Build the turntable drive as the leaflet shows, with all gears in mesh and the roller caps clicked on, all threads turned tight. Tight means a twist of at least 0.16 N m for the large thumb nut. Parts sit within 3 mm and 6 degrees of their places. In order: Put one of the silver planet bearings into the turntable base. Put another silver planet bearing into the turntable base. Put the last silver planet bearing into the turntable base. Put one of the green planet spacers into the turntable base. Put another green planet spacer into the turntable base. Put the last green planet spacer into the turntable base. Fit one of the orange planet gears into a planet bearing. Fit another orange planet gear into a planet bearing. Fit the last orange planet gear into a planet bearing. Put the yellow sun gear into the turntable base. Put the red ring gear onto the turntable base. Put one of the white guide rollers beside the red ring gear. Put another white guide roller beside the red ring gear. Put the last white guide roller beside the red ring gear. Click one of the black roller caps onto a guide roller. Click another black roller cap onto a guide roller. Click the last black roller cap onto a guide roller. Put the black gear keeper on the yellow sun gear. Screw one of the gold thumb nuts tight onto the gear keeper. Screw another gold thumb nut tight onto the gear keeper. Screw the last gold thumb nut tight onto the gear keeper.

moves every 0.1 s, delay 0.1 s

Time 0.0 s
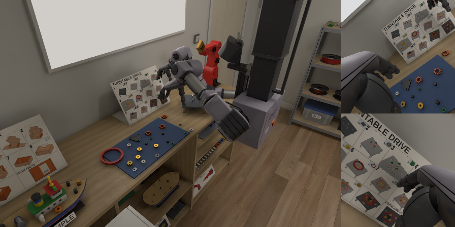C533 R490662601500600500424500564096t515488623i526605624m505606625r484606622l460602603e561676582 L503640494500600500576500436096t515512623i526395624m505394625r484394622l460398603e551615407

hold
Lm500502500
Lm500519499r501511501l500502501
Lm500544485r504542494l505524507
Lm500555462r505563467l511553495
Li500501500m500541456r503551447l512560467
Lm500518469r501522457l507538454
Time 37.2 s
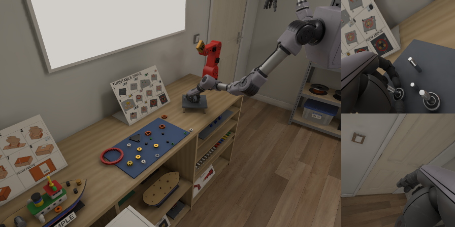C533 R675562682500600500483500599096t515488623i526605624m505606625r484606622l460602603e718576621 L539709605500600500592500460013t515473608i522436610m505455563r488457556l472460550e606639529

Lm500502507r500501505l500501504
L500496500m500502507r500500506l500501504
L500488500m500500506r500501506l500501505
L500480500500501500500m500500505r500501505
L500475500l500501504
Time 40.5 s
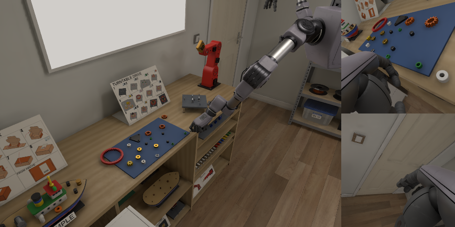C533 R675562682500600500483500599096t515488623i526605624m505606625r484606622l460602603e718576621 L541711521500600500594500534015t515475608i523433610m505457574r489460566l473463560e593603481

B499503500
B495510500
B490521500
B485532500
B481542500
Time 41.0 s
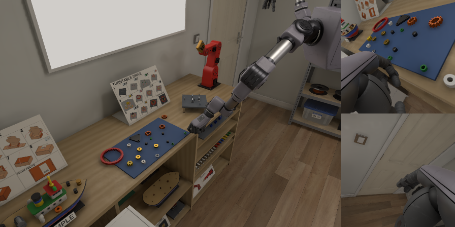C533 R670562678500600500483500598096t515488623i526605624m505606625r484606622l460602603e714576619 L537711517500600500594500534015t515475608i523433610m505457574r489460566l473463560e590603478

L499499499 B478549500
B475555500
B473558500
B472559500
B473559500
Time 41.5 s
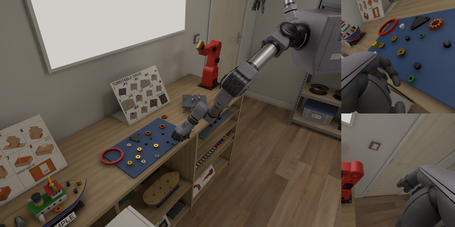C533 R645562660500600500483500599096t515488623i526605624m505606625r484606622l460602603e690576602 L511711499500600500594500534015t515475608i523433610m505457574r489460566l473463560e566603462

B475555500
B476551500
B480543500
B484534500
B489524500
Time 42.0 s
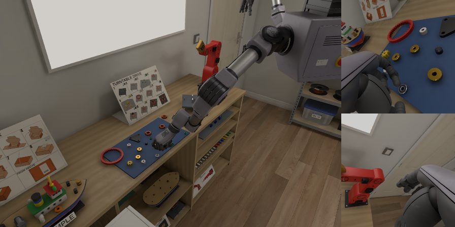C533 R620562643500600500483500599096t515488623i526605624m505606625r484606622l460602603e664576584 L486711482500600500594500534015t515475608i523433610m505457574r489460566l473463560e540603444

B494514500
hold
hold
hold
hold
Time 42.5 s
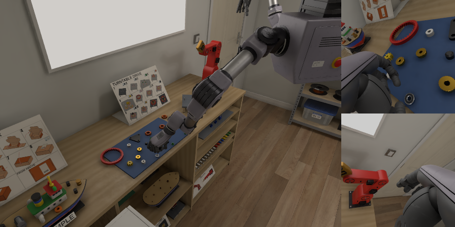C533 R616562640500600500483500599096t515488623i526605624m505606625r484606622l460602603e658576580 L482711479500600500594500534015t515475608i523433610m505457574r489460566l473463560e533602440

hold
hold
L497511499
L495522499
L498523500
L499517500t501498501i500501500
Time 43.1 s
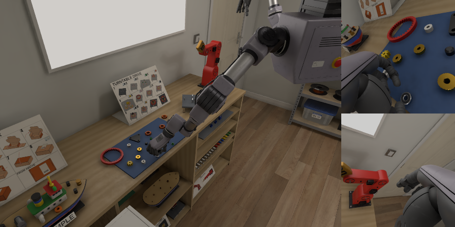C533 R615562640500600500483500599096t515488623i526605624m505606625r484606622l460602603e658576580 L480717479500600500594500534015t515475608i523433610m505457574r489460566l473463560e537609440

L500511500t501498500i500502499r500500499
L500508500t501496499i500505498m500500497r500500498l500500498
L500506500t500498500i500503500m500499500r500499500l500499500
Lt500497501i500504501m500500501r500500501l500500501
L500501500t500502501i500499501l500500501
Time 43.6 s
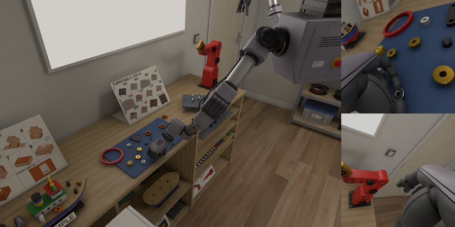C533 R615562640500600500483500599096t515488623i526605624m505606625r484606622l460602603e658576580 L480722479500600500594500534010t516472608i522437609m505456573r489460565l473462559e543617442

Lt500499499i500501499m500501500r500500499
Lt501496498i500503498m500500497r500500497l500500497
Lt501495498i500505497
Lm500500497r500500497
Lt500497500i500504499m500500497r500500497l500500498
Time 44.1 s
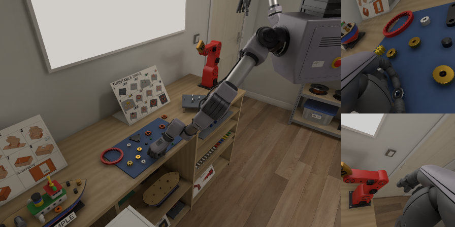C533 R615562640500600500483500599096t515488623i526605624m505606625r484606622l460602603e658576580 L480722479500600500594500534008t516470607i522439608m505457571r489460563l473462557e543618442

Lt500499500i500502500m500500497l500500498
Lm500500497r500500497l500500498
Lm500500497r500499498l500499498
Lt500498500m500499498
hold
hold
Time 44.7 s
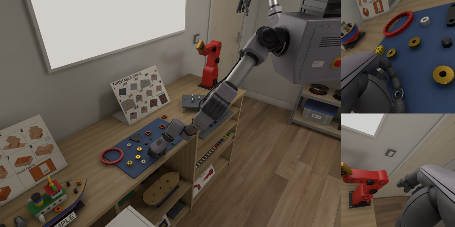C533 R615562640500600500483500599096t515488623i526605624m505606625r484606622l460602603e658576580 L480722479500600500594500534009t516471608i522439609m505456566r488459559l473461554e543618442

L500489500
L501478502500501500500
L503471511500506500500t501497499i500503499
L510472523500512499500r500499500
L517479538500519499500t501496499i500504499m500500499r500499499l500499499
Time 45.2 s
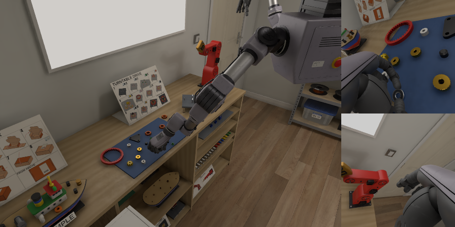C533 R615562640500600500483500598096t515488623i526605624m505606625r484606622l460602603e658576580 L481713482500600500596500529008t515470608i522440609m505456566r488459559l473461554e537608440

L521486551500526500500t501495499m500500498r500499498l500499498
L524490557500529500500t501495498i500505498m500499497r500499498
L524490558500530500500t501494497r500499498l500499498
L524490558500530500500
L525490558500529500500t501493497i500507497
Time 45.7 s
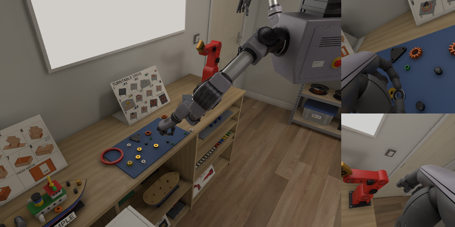C533 R615562640500600500483500599096t515488623i526605624m505606625r484606622l460602603e658576580 L493705510500600499598500480008t515470608i522440609m505455563r488457557l472460551e534606441

L524490557501529499500t501493498
L524490558501530499500
L524490558501530500500
L524490557501529500500
L523490556500529500500
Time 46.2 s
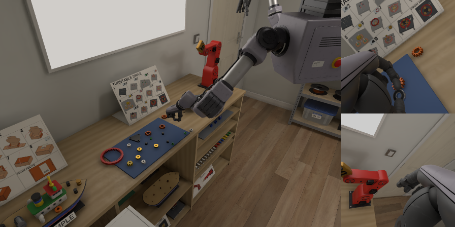C533 R615562640500600500483500599096t515488623i526605624m505606625r484606622l460602603e658576580 L507700541500600500573500432008t515470609i522440609m505455563r488457556l472460551e539619448

L524489557500530500500
L524490558500530500500
L524492558500530500500
L524494557500529500500
L524495557500530500500
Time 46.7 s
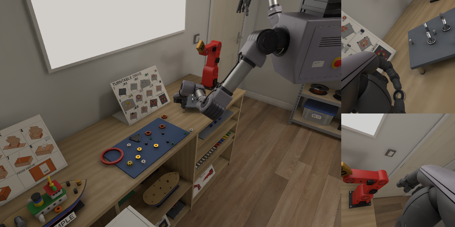C533 R615562640500600500483500599096t515488623i526605624m505606625r484606622l460602603e658576580 L520695572500600500526500404008t515470609i522440609m505455563r488457556l472460551e546635467

L523496557500530500500
L524497559500530500500
L524498558500530501500
L524499558501530501500
L521500553501527500500
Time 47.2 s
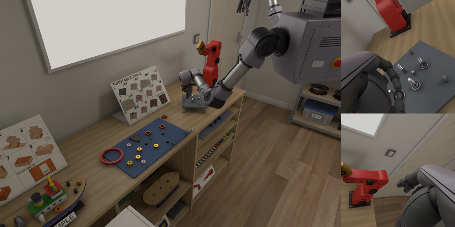C533 R615562640500600500483500599096t515488623i526605624m505606625r484606622l460602603e658576580 L533694603500600500471500404008t515470609i522440609m505455563r488457556l472460551e555643503

L518502544500523500500
L513508529500516500500
L507513514500507501500
L502512504500503501500
L500504501
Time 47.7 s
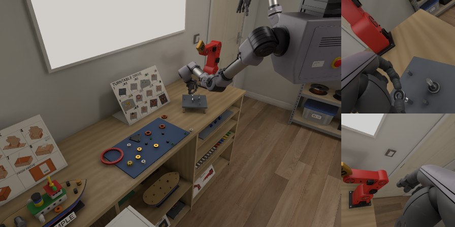C533 R615562640500600500483500599096t515488623i526605624m505606625r484606622l460602603e658576580 L541698620500600500444500417008t515470609i522440609m505455563r488457556l472460551e562635531

hold
L500500499500499500500
hold
hold
hold
L500501501
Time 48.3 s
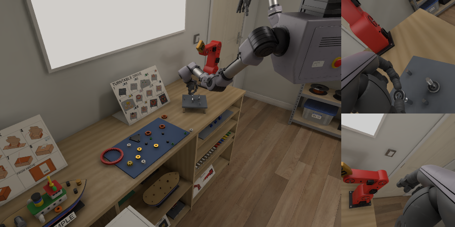C533 R615562640500600500483500599096t515488623i526605624m505606625r484606622l460602603e658576580 L541698620500600500444500417008t515470609i522440609m505455563r488457556l472460551e562635532

L500501503
L500502503
L501503502
L501500500
hold
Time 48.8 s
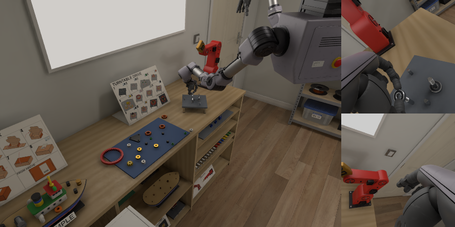C533 R615562640500600500483500599096t515488623i526605624m505606625r484606622l460602603e658576580 L540698621500600500444500417008t515470609i522441609m505455563r488457556l472460551e562634533

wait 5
L501500500
L501499500
L501499499498500501500
L501499498496500502500t502492496
L501500498496500501500
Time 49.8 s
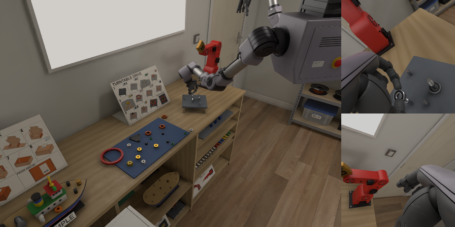C533 R615562640500600500483500599096t515488623i526605624m505606625r484606622l460602603e658576580 L541698620499600499444499417008t515470609i522441609m505455563r488457556l472460551e562634533

L500502499
L499503500
L500503500
L500505500
L500500500
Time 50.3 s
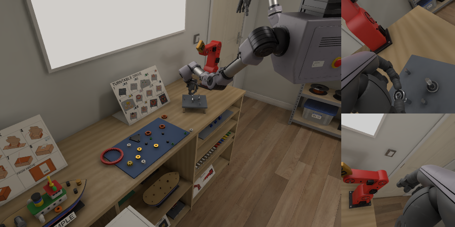C533 R615562640500600500483500599096t515488623i526605624m505606625r484606622l460602603e658576580 L541699620498600495444495417008t515470608i522440609m505455563r488457556l472460551e563634534

hold
hold
hold
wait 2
L500499500
hold
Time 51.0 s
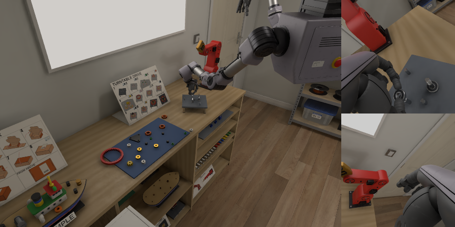C533 R615562640500600500483500599096t515488623i526605624m505606625r484606622l460602603e658576580 L541699620499600495444495417008t516470608i522440610m505455563r488457556l472460551e563634534

L500499499
L499499499
L499500499499500500500
L499502500
L500504500
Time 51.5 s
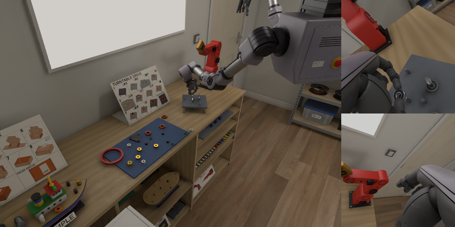C533 R615562640500600500483500599096t515488623i526605624m505606625r484606622l460602603e658576580 L540698619498600495444495417008t516470608i522440610m505455563r488457556l472460551e563634534

L500505500
L500506500
L501507499
L500506499
L500506499t502493498
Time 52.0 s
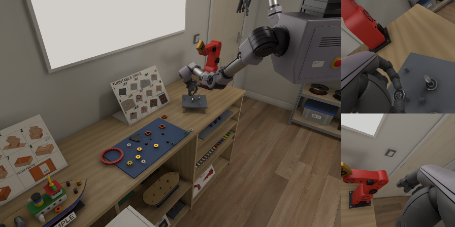C533 R615562640500600500483500599096t515488623i526605624m505606625r484606622l460602603e658576580 L541701620498600495444495417008t515470608i522440610m505455563r488457556l472460551e563633535

L500506499
L500506499
L500507499
L500507499
L500506499
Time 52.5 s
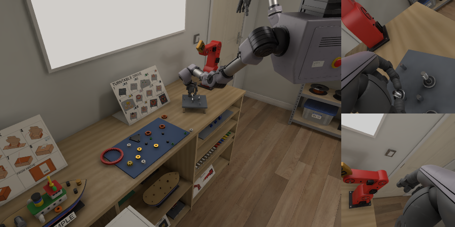C533 R615562640500600500483500599096t515488623i526605624m505606625r484606622l460602603e658576580 L540704620499600495444495417007t515469608i522440610m505455563r488457556l472460551e563632537

L500506499
L500506499
L500506499
L500505499
hold
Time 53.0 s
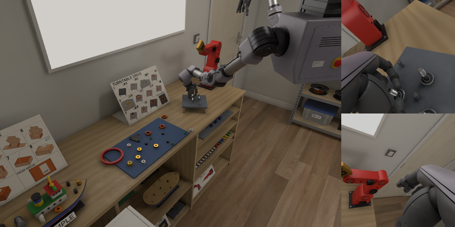C533 R615562640500600500483500599096t515488623i526605624m505606625r484606622l460602603e658576580 L540707620498600495444495417007t515469608i522440610m505455563r488457556l472460551e564631538

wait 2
Lt501497499i500504498
Lt500501500i500501500
Li500499500
hold
Lt500502500i500498500
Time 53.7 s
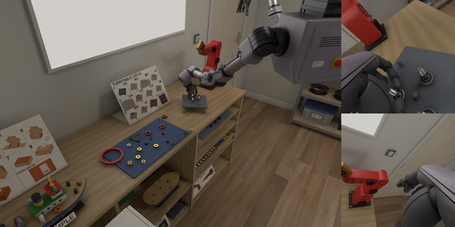C533 R615562640500600500483500599096t515488623i526605624m505606625r484606622l460602603e658576580 L541707619499600494444495417008t515470608i522439610m505455563r488457556l472460551e564631538

L500500500t500502500i500498500
Lt500505500i501494500m500501504r500501504l500501503
Lt500503500m500500506r500502506l500501504
Lm500501508r500503507l500501504
Li500499500m500499506r500501505l500501504
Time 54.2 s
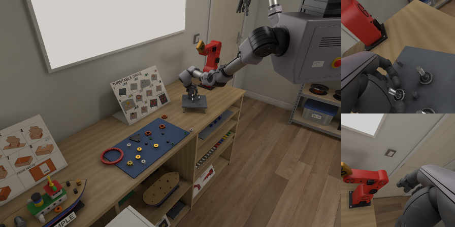C533 R615562640500600500483500599096t515488623i526605624m505606625r484606622l460602603e658576580 L540708619498600495444495417015t515474608i523434610m505456566r488458560l472461553e564631538

L500496500m500500505r500501504l500501504
L500489500m500501504r500500502l500501504
L500483500m500501502
L500478500
L499476497500499500500t500497501i500503500r500500501
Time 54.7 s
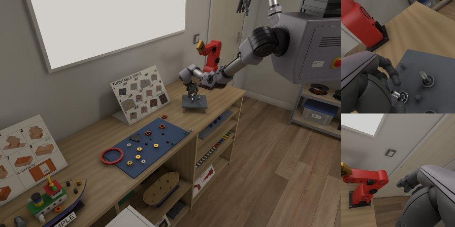C533 R615562640500600500483500598096t515488623i526605624m505606625r484606622l460602603e658576580 L541703619498600495444495417015t515474608i523433610m505456575r489460565l473462559e563632536

L497478490500497500500t501498500i500503499m500500499r500499500
L495485477500493500500t500499500i500501500m500501500r500500501
L493493462501489500500t500501500i500501500
L490500449501486500500t500499499i500503499m500500499r500500499l500500499
L489502443501484500500t499500500i500501500m500499500r500500499l500501500
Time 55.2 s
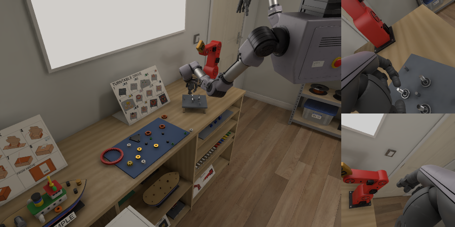C533 R615562640500600500483500598096t515488623i526605624m505606625r484606622l460602603e658576580 L538693610498600495453495412012t516473608i523435610m505457574r489460566l473462560e560640520

L488502442501482500500t500499500i500501500
L488504440501482500500i500499501m500500501r500500501
L489506441502483500500
L489509442502483499500
L489513442501482499500
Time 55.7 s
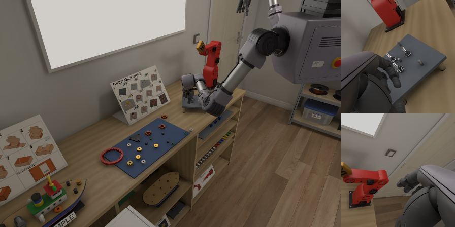C533 R615562640500600500483500598096t515488623i526605624m505606625r484606622l460602603e658576580 L532695580498600497483497402011t516472608i522436610m505456575r489460566l473463560e550640480

L488517443501482499500
L489520443501483500500
L490522446501485500500
L490525447501485500500
L490524451501485500500
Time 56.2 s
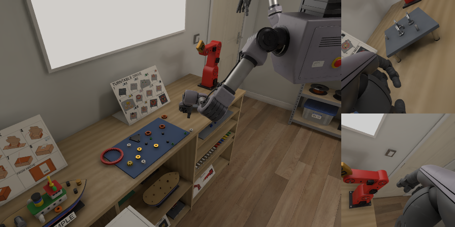C533 R615562640500600500483500599096t515488623i526605624m505606625r484606622l460602603e658576580 L526704549500600499514499401011t516471608i522436610m505456575r489460566l473463560e544626451

L492521458501487500500
L494515470500491500500
L497509482500495500500
L499504493500498500500
L499502498500499500500
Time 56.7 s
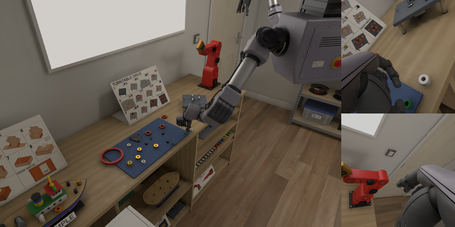C533 R615562640500600500483500599096t515488623i526605624m505606625r484606622l460602603e658576580 L523713530500600500533500406011t516471608i522436610m505456575r489460566l473463560e548622441

hold
L500499500
hold
L500500500
L499504500
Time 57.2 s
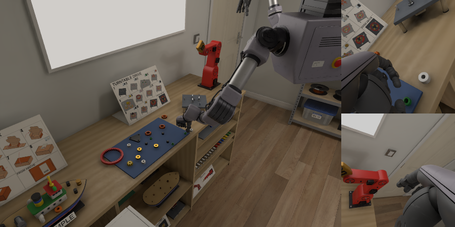C533 R615562640500600500483500599096t515488623i526605624m505606625r484606622l460602603e658576580 L522713530500600500534500406011t516471608i522436610m505456575r489460566l473463560e548622440

L498510499
L498514499
L498516500
L499514500t500499500i500501499
L500510500t500496499i500504498m500500498r500500498l500499499
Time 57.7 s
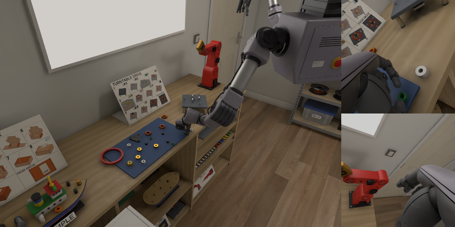C533 R615562640500600500483500599096t515488623i526605624m505606625r484606622l460602603e658576580 L521719530500600500534500406011t516471608i522436610m505456575r489460566l473463560e552626442

L500506500t500497500i500503500m500500499r500501500l500499500
L500504500t500496500i500504500
Li500504501m500500501r500500501
Lt500497500i500505500
Lt500500501i500502500
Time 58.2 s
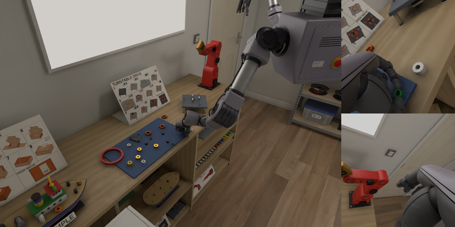C533 R615562640500600500483500599096t515488623i526605624m505606625r484606622l460602603e658576580 L522722529500600500534500406004t516467608i522441610m505456574r489460566l473462559e554629444

Lt500500499i500501499r500500499
Lt501497498i500503497m500500497r500500497l500500498
Lt501495497i500505496
Li500505498m500500497r500500497l500500497
L500494501t501494498i500506498m500500497r500500497
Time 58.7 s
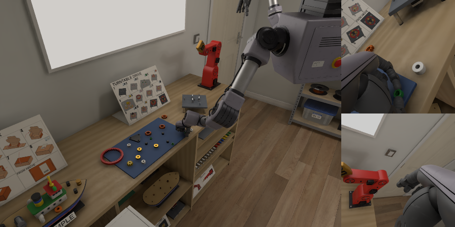C533 R615562640500600500483500599096t515488623i526605624m505606625r484606622l460602603e658576580 L522722529500600500534500406002t516467607i522442608m505456572r489460564l473462558e554629444

L500484501m500500497r500500497l500500498
L501474505m500500497r500500497l500500498
L503467515500499500500m500500497r500499497l500500498
L506468529
L509472543501498501500m500500497r500499497l500499498
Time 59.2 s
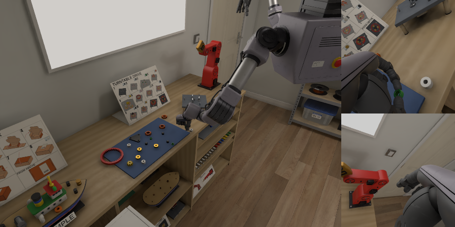C533 R615562640500600500483500599096t515488623i526605624m505606625r484606622l460602603e658576580 L522710534500600500535500406002t516467608i522443609m505456567r488459559l473462554e548623442

L511476551
L513478554501498500500m500500497r500499498l500499498
L512479555501498500500
L513482556502498501500
L512485556502498501500m500499499r500499500l500499499
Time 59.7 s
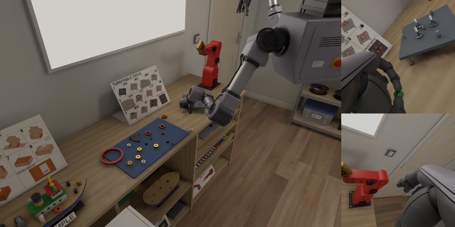C533 R615562640500600500483500599096t515488623i526605624m505606625r484606622l460602603e658576580 L529698562499600502538502408002t516466608i522443609m505456563r488458556l472461552e553636456

L512489557501498501500
L513493558501497501500
L513497558
L512500553501498501500
L510501548502498501500
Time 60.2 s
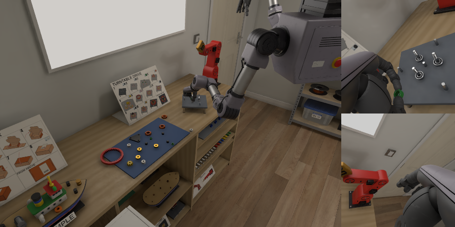C533 R615562640500600500483500599096t515488623i526605624m505606625r484606622l460602603e658576580 L535694592498600504542504409003t515466608i522443609m505455563r488457556l472460551e570650488

L509506535
L505513520
L502513507500499500500
L500507502
hold
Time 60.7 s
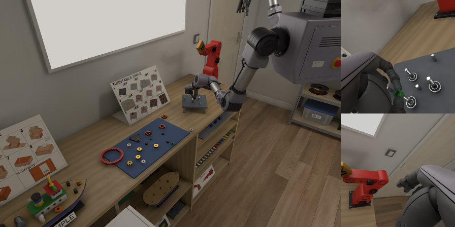C533 R615562640500600500483500599096t515488623i526605624m505606625r484606622l460602603e658576580 L539698606498600505544505410003t515466608i522443609m505455563r488457556l472460551e578650505

hold
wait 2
L500501500
L501502500
L501503500
L500503500
